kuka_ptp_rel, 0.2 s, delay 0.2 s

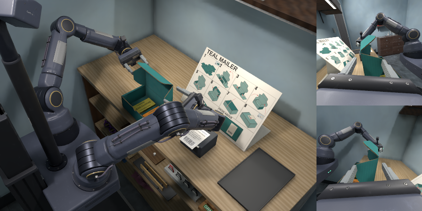R joints 21 45 7 82 55 92 39, 500 -127 182, -13 99 -3, 97 13 21, 75. L joints 29 47 22 81 47 87 45, 504 123 182, -15 -99 -3, -96 15 -21, 75. Torso joints 452. Base. Camera -127 -811 1043, 44 55 -71, 78 -63 -1

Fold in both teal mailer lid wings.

R: PTP_REL {A1 -0.12, A2 -0.02, A3 0.07, A4 0.20, A5 0.07, A6 -0.25, A7 -0.07}
L: PTP_REL {A1 -0.14, A2 0.09, A3 0.04, A4 -0.06, A5 0.03, A6 -0.15, A7 0.05}
